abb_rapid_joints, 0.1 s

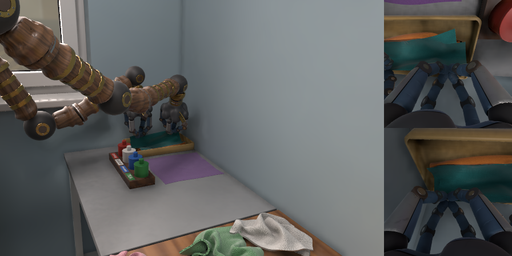R joints -22 51 -1 43 20 -70 -102, 880 189 859, 24 44 -86, -56 79 24, 8, tips 0 -15 175, 13 -2 174, -1 12 174, -12 0 173. L joints -7 22 0 97 -12 -111 33, 714 222 859, 16 17 -97, -83 -50 -23, 5, tips 0 13 177, 10 1 174, 0 -11 176, -12 0 176. Torso joints 394. Base. Camera -47 -1023 1341, 63 72 -30, 76 -65 3
T_ROB_R: MoveAbsJ [-22.2,50.7,-1.4,43.4,20.3,-70.1,-101.7], vmax, fine, tool0;
T_ROB_R: g_MoveTo 8.2;
T_ROB_R: Set_thumb [0.0,-15.4,174.5];
T_ROB_R: Set_index [12.6,-1.6,174.3];
T_ROB_R: Set_middle [-1.1,12.4,174.1];
T_ROB_R: Set_ring [-11.6,0.3,173.5];
T_ROB_L: MoveAbsJ [-6.8,22.2,0.0,97.0,-11.9,-110.5,33.3], vmax, fine, tool0;
T_ROB_L: g_MoveTo 4.6;
T_ROB_L: Set_thumb [0.0,13.3,176.7];
T_ROB_L: Set_index [9.6,0.9,174.3];
T_ROB_L: Set_middle [-0.1,-10.9,175.7];
T_ROB_L: Set_ring [-11.7,-0.2,175.7];
Set_torso [393.5];
Set_base [0.0,0.0,0.0];

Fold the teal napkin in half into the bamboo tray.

T_ROB_R: MoveAbsJ [-22.5,51.5,-0.9,40.3,21.2,-67.6,-102.8], vmax, fine, tool0;
T_ROB_R: g_MoveTo 0.0;
T_ROB_R: Set_thumb [0.0,-13.9,173.7];
T_ROB_R: Set_index [8.2,0.3,171.0];
T_ROB_R: Set_middle [0.2,8.2,171.0];
T_ROB_R: Set_ring [-8.3,0.1,170.9];
T_ROB_L: MoveAbsJ [-6.4,22.5,0.1,95.1,-12.0,-109.9,32.9], vmax, fine, tool0;
T_ROB_L: g_MoveTo 0.0;
T_ROB_L: Set_thumb [0.0,7.8,173.4];
T_ROB_L: Set_index [3.6,-0.2,171.0];
T_ROB_L: Set_middle [0.0,-2.5,171.0];
T_ROB_L: Set_ring [-2.7,0.3,170.6];
Set_base [-0.1,0.0,0.0];
